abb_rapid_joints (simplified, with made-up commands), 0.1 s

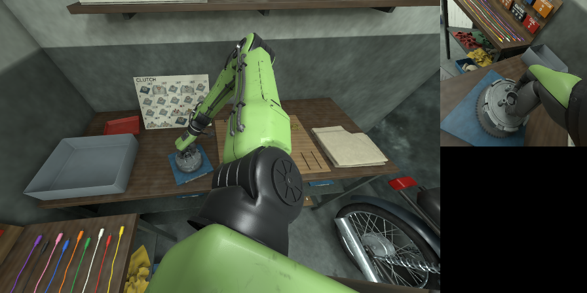R joints -54 108 101 20 66, 390 -377 82, 1 1 -100, 62 78 1, 20, tips 15 22 124, 15 70 125, 6 45 63, -10 43 56. Torso joints 777. Base. Head -66 52. Camera 80 -69 675, 25 -56 -79, -91 -41 0
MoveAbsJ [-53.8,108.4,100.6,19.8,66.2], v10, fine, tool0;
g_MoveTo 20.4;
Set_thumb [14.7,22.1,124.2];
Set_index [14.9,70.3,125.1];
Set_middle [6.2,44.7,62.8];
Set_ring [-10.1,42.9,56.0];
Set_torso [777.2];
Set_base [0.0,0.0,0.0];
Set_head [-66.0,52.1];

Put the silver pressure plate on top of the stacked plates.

MoveAbsJ [-53.8,108.3,100.6,19.9,66.1], v10, fine, tool0;
g_MoveTo 23.6;
Set_thumb [14.8,18.9,124.2];
Set_index [14.8,72.9,125.1];
Set_middle [6.2,44.7,62.7];
Set_ring [-10.1,42.9,55.9];
